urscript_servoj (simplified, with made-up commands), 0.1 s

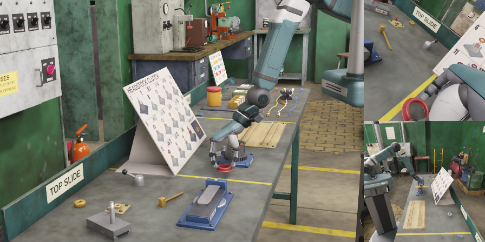R joints -95 55 105 -19 19, -20 573 33, -20 3 -98, 17 98 -1, 24, tips 15 19 124, 15 70 126, 7 44 67. Torso joints 778. Base. Camera -1414 890 543, 96 -13 -25, -14 -99 -2
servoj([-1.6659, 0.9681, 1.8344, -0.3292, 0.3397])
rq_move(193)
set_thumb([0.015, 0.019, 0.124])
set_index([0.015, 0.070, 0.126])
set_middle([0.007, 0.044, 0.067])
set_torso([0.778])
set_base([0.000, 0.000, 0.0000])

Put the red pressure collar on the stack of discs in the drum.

servoj([-1.6435, 0.8495, 1.9140, -0.2897, 0.3359])
rq_move(231)
set_thumb([0.015, 0.025, 0.123])
set_index([0.016, 0.064, 0.125])
set_base([0.000, 0.000, -0.0004])
